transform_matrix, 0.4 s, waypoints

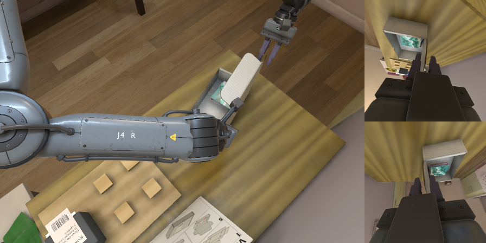R 468 -160 173, 1 54 -84, -100 1 -1, 24. L 470 138 174, 1 -55 -84, 100 0 2, 24. Base. Camera 525 -438 814, -25 33 -91, 84 53 -4
right matrix: -0.002 -1.000 0.012 0.468 -0.840 0.008 0.543 -0.160 -0.543 -0.009 -0.839 0.173; gripper: 0.024
left matrix: 0.009 1.000 0.012 0.470 0.837 -0.001 -0.547 0.138 -0.547 0.015 -0.837 0.174; gripper: 0.024
base: 0.000 0.000 0.000

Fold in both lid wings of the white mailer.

right matrix: 0.001 -1.000 0.000 0.468 -0.836 -0.001 0.549 -0.160 -0.549 0.000 -0.836 0.174; gripper: 0.000
left matrix: 0.011 1.000 0.014 0.469 0.836 -0.001 -0.548 0.138 -0.548 0.017 -0.836 0.173; gripper: 0.000
